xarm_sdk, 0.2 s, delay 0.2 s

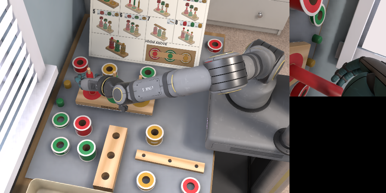R 575 28 890, 25 -82 -51, 96 29 0, 30, tips 12 18 104, 21 60 105, 5 61 105. Base. Camera 296 720 1848, 8 -56 -83, -99 -16 2
arm.set_servo_cartesian([575.3, 28.3, 890.1, 179.5, 59.1, 106.5])
arm.set_gripper_position(312)
arm.move_thumb(12.1, 18.1, 104.2)
arm.move_index(20.5, 60.1, 105.0)
arm.move_middle(5.4, 60.5, 105.0)
base.move(0.0, 0.0, 0.0)

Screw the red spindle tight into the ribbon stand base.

arm.set_servo_cartesian([576.1, 28.5, 889.6, 180.2, 59.0, 107.4])
arm.set_gripper_position(256)
arm.move_thumb(13.1, 23.1, 104.2)
arm.move_index(19.5, 56.1, 105.0)
arm.move_middle(5.4, 55.5, 105.0)
base.move(0.1, 0.0, 0.0)
